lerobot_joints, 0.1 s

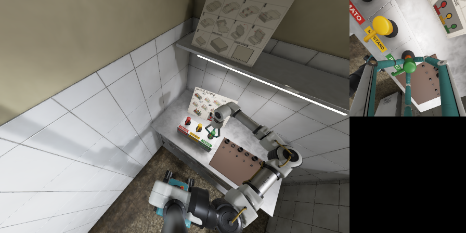R joints 101 41 -101 94 -85 89 -49, 524 -153 206, -1 -6 -100, 18 -98 6, 35, tips 0 -18 197, 23 12 198, -23 15 199. Torso joints 435. Base. Camera 49 13 1096, 51 17 -85, 31 -95 0
{"j1.pos": 100.6, "j2.pos": 41.1, "j3.pos": -100.6, "j4.pos": 93.9, "j5.pos": -84.6, "j6.pos": 88.7, "j7.pos": -48.7, "grip.pos": 20, "thumb_x.pos": 0.0, "thumb_y.pos": -18.0, "thumb_z.pos": 196.8, "index_x.pos": 23.0, "index_y.pos": 12.1, "index_z.pos": 198.4, "middle_x.pos": -23.1, "middle_y.pos": 14.8, "middle_z.pos": 199.0, "t1.pos": 434.6, "forward.pos": 0.0, "left.pos": 0.0, "turn_left.pos": 0.0}

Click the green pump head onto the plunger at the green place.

{"j1.pos": 103.0, "j2.pos": 42.0, "j3.pos": -98.9, "j4.pos": 94.8, "j5.pos": -82.3, "j6.pos": 91.5, "j7.pos": -48.7, "grip.pos": 27, "thumb_x.pos": 0.0, "thumb_y.pos": -29.0, "thumb_z.pos": 197.8, "index_x.pos": 28.0, "index_y.pos": 15.1, "index_z.pos": 198.4, "middle_x.pos": -28.1, "middle_y.pos": 16.8, "middle_z.pos": 199.0, "t1.pos": 434.7, "forward.pos": 0.0, "left.pos": 0.1, "turn_left.pos": 0.0}
